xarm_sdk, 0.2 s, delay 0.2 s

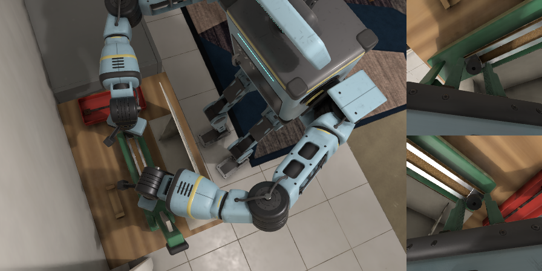R 513 -85 104, -1 0 -100, 61 -79 -1, 36. L 557 137 104, 0 2 -100, -79 -61 -1, 36. Base. Camera 637 288 1264, -27 -19 -94, -83 55 12
right.set_servo_cartesian([513.0, -84.7, 104.1, -179.6, 0.2, 37.9])
right.set_gripper_position(279)
left.set_servo_cartesian([556.9, 137.1, 103.9, -179.3, 1.2, -52.6])
left.set_gripper_position(280)
base.move(0.0, 0.0, 0.0)

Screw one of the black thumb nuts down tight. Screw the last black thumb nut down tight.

right.set_servo_cartesian([513.5, -84.6, 104.7, -179.6, -0.3, 89.7])
left.set_servo_cartesian([557.7, 137.7, 104.6, -178.7, 0.0, -0.6])
base.move(0.0, 0.1, 0.0)
